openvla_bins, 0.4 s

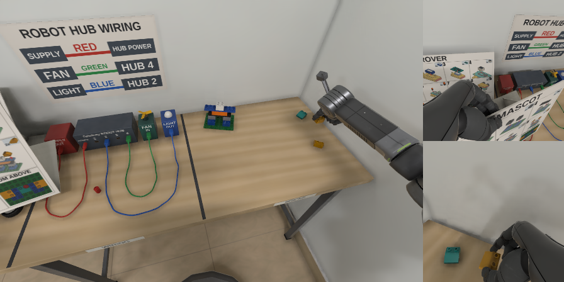R 431 -95 764, -12 28 95, 96 -20 18, 15, tips 15 26 124, 15 67 125, 7 44 67, -10 40 59, -21 40 54. L -639 -36 323, 65 53 55, 31 48 -82, 0, tips 15 -40 124, 21 -53 125, 4 -51 124, -13 -48 121, -28 -50 110. Base. Head -9 45. Camera 572, 1 -67 -74

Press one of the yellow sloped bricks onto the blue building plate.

86 89 93 129 98 96 0 128 128 128 128 128 128 128 128 125 128 129 127 128 129 127 128 128 128 128 128 128 0 128 127 128 128 128 128 128 128 128 128 127 129 128 128 128 128 128 128 128 128
